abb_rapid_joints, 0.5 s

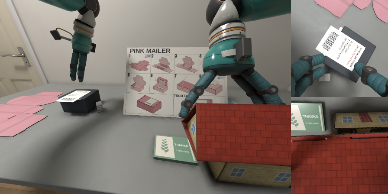R joints 90 51 -75 96 -66 98 -28, 377 -138 931, -49 -1 -87, 3 -100 -1, 126, tips 0 -85 140, 12 84 141, -12 85 139. L joints 100 56 -86 73 -92 98 67, 557 314 965, -9 34 -93, 87 48 9, 46, tips 0 32 146, 12 -31 147, -12 -31 147. Torso joints 467. Base. Head 6 25. Camera 199 9 1049, 90 9 -42, 10 -99 0
T_ROB_R: MoveAbsJ [89.7,51.4,-75.0,95.5,-65.7,97.8,-28.4], vmax, fine, tool0;
T_ROB_R: g_MoveTo 126.1;
T_ROB_R: Set_thumb [0.0,-85.3,139.7];
T_ROB_R: Set_index [11.5,83.8,140.8];
T_ROB_R: Set_middle [-11.5,85.4,139.3];
T_ROB_L: MoveAbsJ [99.9,55.5,-86.0,72.9,-91.7,98.4,67.5], vmax, fine, tool0;
T_ROB_L: g_MoveTo 45.5;
T_ROB_L: Set_thumb [0.0,31.9,145.5];
T_ROB_L: Set_index [11.5,-30.8,146.9];
T_ROB_L: Set_middle [-11.5,-30.7,146.6];
Set_torso [466.8];
Set_base [0.0,0.0,0.0];
Set_head [6.0,25.1];

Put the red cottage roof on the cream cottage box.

T_ROB_R: MoveAbsJ [89.8,51.3,-75.1,95.4,-65.6,97.9,-28.2], vmax, fine, tool0;
T_ROB_R: Set_thumb [0.0,-74.7,144.9];
T_ROB_R: Set_index [11.5,78.3,143.0];
T_ROB_R: Set_middle [-11.5,75.6,143.9];
T_ROB_L: MoveAbsJ [99.8,55.7,-86.0,72.9,-91.7,98.3,67.4], vmax, fine, tool0;
T_ROB_L: g_MoveTo 45.8;
T_ROB_L: Set_thumb [0.0,31.9,145.6];
T_ROB_L: Set_index [11.5,-30.5,146.7];
T_ROB_L: Set_middle [-11.5,-31.3,146.7];
Set_base [-2.5,-32.6,-0.5];
